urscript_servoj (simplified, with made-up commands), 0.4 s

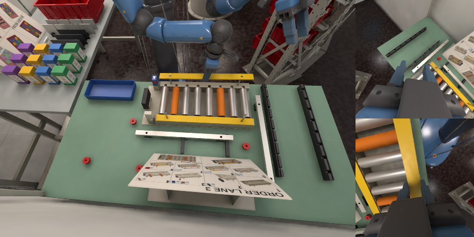R joints -52 16 86 -3 -110 162, 345 113 124, -5 -14 -99, -94 35 0, 31. L joints 20 1 141 0 -102 0, 467 357 350, 61 22 -77, 34 -94 0, 47. Torso joints 831. Base. Camera 816 -119 730, -43 7 -90, 27 96 -6
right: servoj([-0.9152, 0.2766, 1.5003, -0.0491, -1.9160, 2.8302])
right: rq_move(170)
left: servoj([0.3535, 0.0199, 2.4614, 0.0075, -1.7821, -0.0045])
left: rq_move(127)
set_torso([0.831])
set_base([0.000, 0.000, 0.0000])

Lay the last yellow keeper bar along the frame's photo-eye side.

right: servoj([-0.9175, 0.2742, 1.4935, -0.0481, -1.9021, 2.8330])
right: rq_move(197)
left: servoj([0.3554, 0.0203, 2.4606, 0.0097, -1.7821, -0.0049])
set_base([0.000, 0.000, 0.0002])
